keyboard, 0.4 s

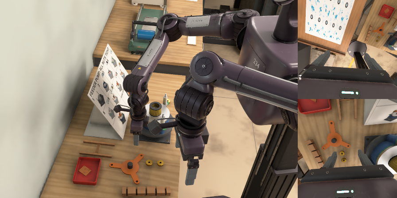R -8 1106 1011, 0 100 1, 12 -1 99, 68. L 118 704 560, 0 100 0, -14 0 99, 110. Base. Camera 1245, 2 66 75, 100 -4 0

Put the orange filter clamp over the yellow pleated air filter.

R> a25 f60 s53 L> s1
